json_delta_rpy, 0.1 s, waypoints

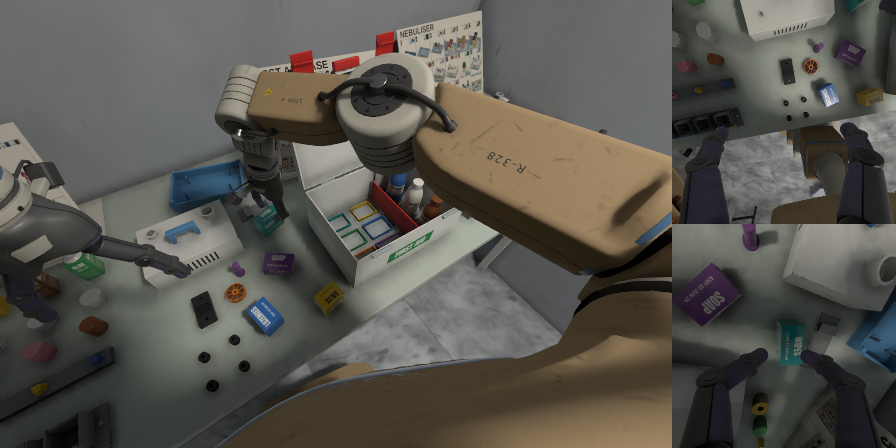R 526 -35 85, 18 9 -98, 88 43 20, 37, tips 0 -27 146, 0 27 147. L 311 172 261, 0 0 -100, 0 -100 0, 126, tips 0 75 146, 0 -74 147. Base. Camera 88 -27 567, 56 -23 -79, -38 -92 0

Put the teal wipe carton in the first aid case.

{"right": {"position": {"x": -0.5, "y": -3.4, "z": -0.5}, "thumb": {"thumb_x": 0.0, "thumb_y": -0.4, "thumb_z": 0.0}, "index": {"index_x": 0.0, "index_y": 0.3, "index_z": -0.1}}, "left": {"position": {"x": 0.0, "y": 0.0, "z": -0.1}, "rotation": {"roll": 0.1, "pitch": 0.0, "yaw": 0.0}}, "base": {"forward": -0.1, "left": 0.6, "turn_left": 0.0}}
